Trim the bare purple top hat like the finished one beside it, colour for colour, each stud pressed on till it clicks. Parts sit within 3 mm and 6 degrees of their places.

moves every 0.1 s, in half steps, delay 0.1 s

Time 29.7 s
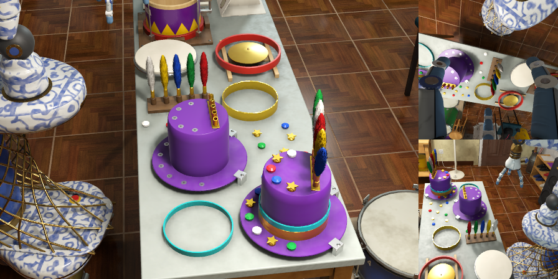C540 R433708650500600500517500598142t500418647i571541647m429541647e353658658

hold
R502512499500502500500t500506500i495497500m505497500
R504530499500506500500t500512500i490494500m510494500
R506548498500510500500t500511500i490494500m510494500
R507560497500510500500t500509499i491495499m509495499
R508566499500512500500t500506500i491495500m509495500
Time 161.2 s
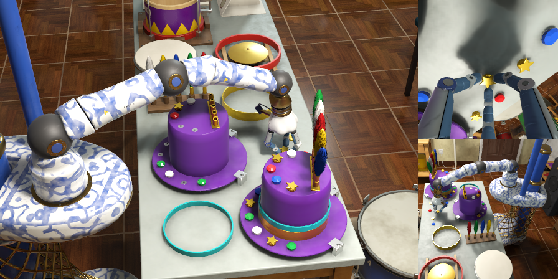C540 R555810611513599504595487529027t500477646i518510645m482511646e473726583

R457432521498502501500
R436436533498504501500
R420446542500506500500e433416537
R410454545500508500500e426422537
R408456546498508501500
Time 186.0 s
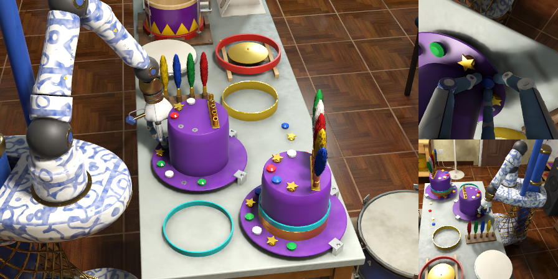C540 R463807618516598490502510600027t500478646i517510645m481510646e411680600

R502476499t500505500i496498500m505497499
R506484500t500505500i496497500m505497500
Rt500505500i496498500m505497500
Rt500501500i499500500m501499500
Rt500504498i494497497m506497497
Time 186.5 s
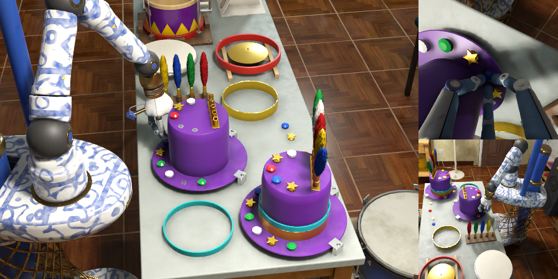C540 R464802618516598490502509600013t500486647i513507647m488507647e410677598

Rt500502500i498499500m503498500
Rt500504500i497498500m504498500
Rt500503501i498499501
Rt500504500i497498500m504498500
Rt500504500i497498500m504498500
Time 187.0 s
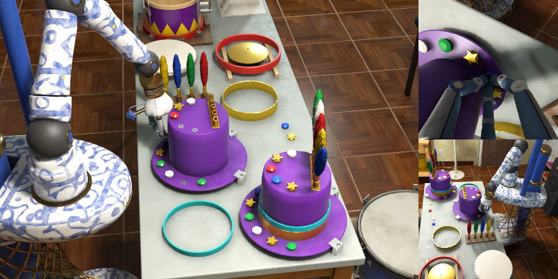C540 R464803618516598490502510600005t500490646i510506646m492505647e410677598

Rt500505500i496498500m504498500
R500506500t500504500i496498500
R500516500t500502499i498499499m503498498
R500524500t500506497i494496497m507495496
R501532497m508495496
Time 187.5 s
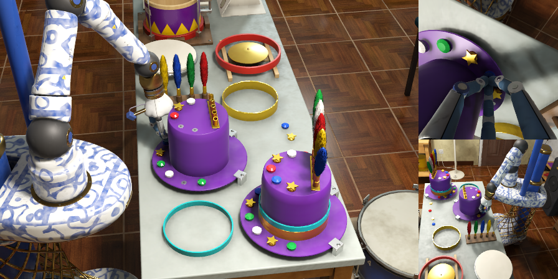C540 R463803618516598490502509600000t500493648i506504646m493504648e410678598

R503534497t500509496i493496497m511494494
hold
hold
R504514499
R502496499e489500500
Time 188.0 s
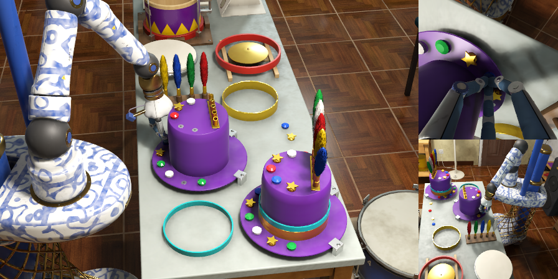C540 R463804618517598490502509600000t500493647i505503645m493504648e411678599

R495472504e478488487
R488446507
R486422508t500509495i491495495m511493493
R490406506t500510495i490494494m513492492
R493400505i489493494m514491492
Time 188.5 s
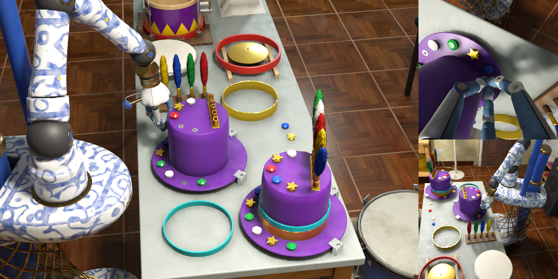C540 R461791619516598490502509600000t500494647i506504646m494504648e405674593

R498406501t500511494i488493493m515491491
R500428500t500512493i487492492m516490489
R502450499t500510495i490494494m513492492
R500474500t500505497i496498498m506496496
Rt500504497
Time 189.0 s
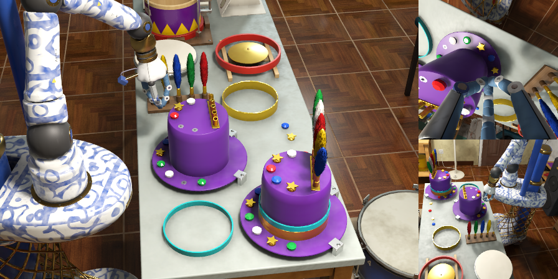C540 R461772620517598490502509600000t500494647i506503646m494504648e402665579

Ri497499498
Rm506495496
Rt500505498e492502507
R500492500i496498498e494494507
R498476501m506496496e497476503
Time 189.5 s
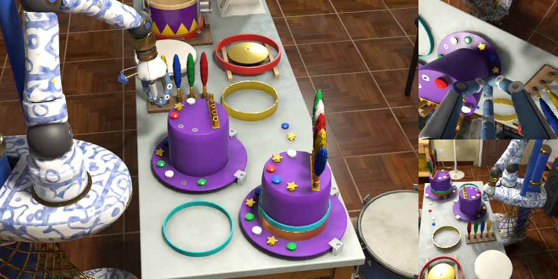C540 R461772619517598490503510600000t500493647i506504646m494504648e401665579

R502460499e500460500
R500450500e500454496
R500448500e500454494
R499454498e499456498
R500456500e500456500
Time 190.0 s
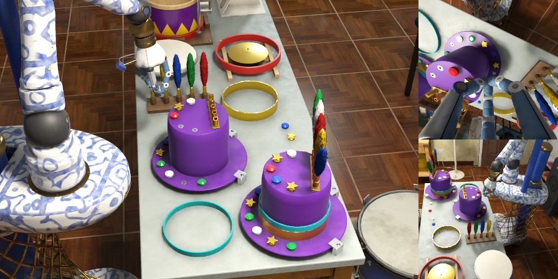C540 R461760620517598490502510600000t500493647i506504646m494504648e401656578

R500456500e500456500
R500458500e501458502
R500470500e499462509
R500486500e499478509
Ri497498498e500492504
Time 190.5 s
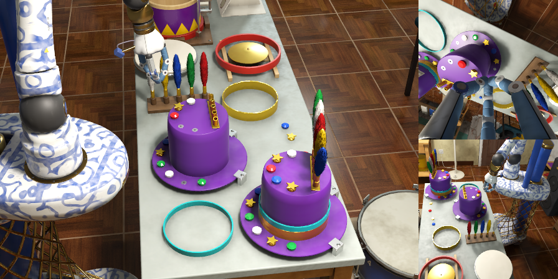C540 R461750620517598490502510600000t500493647i506504646m494504648e401645579

Rt500504497
hold
hold
Rm505496497
B500503500
B500509500
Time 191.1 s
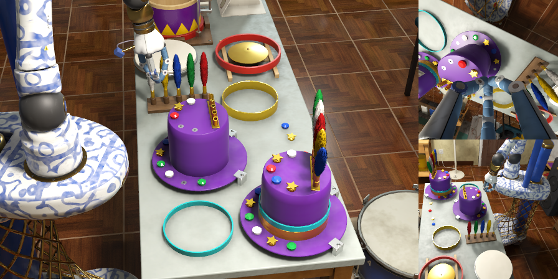C540 R461750620517598490503510600000t500492647i507504646m494503647e401644579

B500517500
Rm505497497 B501524500
B501530499
B501535499
B501540499
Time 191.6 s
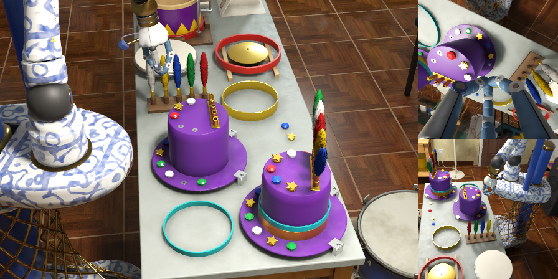C540 R463750631517598490503509600000t500492647i507504646m494504647e403644589

B501543500
B501545500
B501545499
B502545499
B502544499
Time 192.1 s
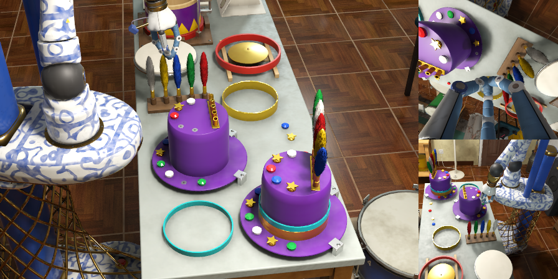C540 R467750651517598490503510600000t500492647i507504646m494504647e407644611

B501541500
B501537500
B501532500
B501526499
B500519499
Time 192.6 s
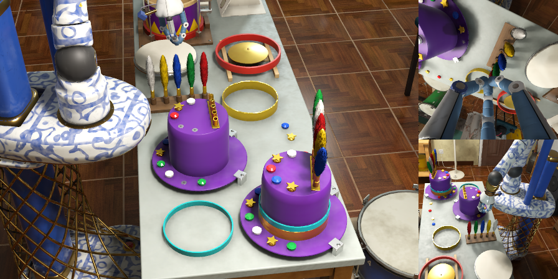C540 R472750672516598490503510599000t500492647i507504646m494504647e412644631

B500512500
hold
hold
hold
hold
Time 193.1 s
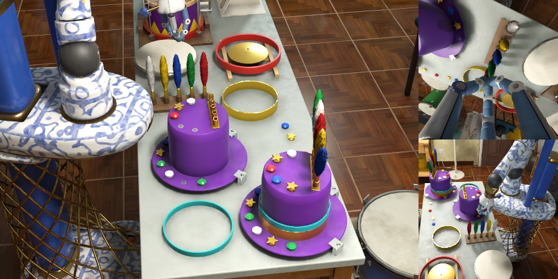C540 R473750677516598490503510599000t500492647i507504646m494504647e413644637

hold
R518508491502502499500t500502498i499500499m503498497
R537518479503506501500t500491500i507505501m493504499
R560532468505508502500t500480500i517510501m483510500
R576540459507510502500t500478500i519511501m480512500
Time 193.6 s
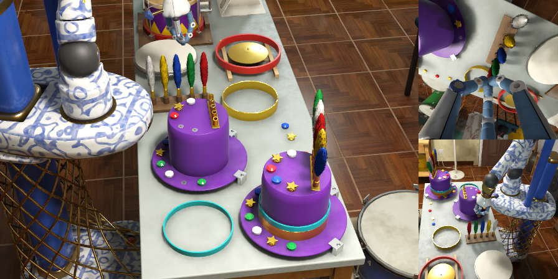C540 R478753674516598491506508599006t500488646i509505646m492505646e415644638

R585546454509512501500
R588546451509512501500t500494500m492505500
R588546451510512503500i503502500e573528521
R588546451508512503500m499500500
R591546452507512502500
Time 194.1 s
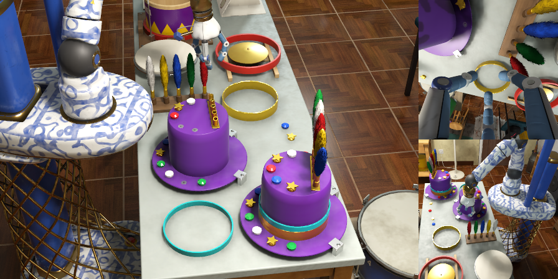C540 R501765662512599497516501599045t500470647i526515647m474515647e431650644

R589548452509512501500t500501500i499499500m501499500
R588546451509512501500
R588546451509512501500
R589546452508512503500e584552484
R589546452508512503500e581558481
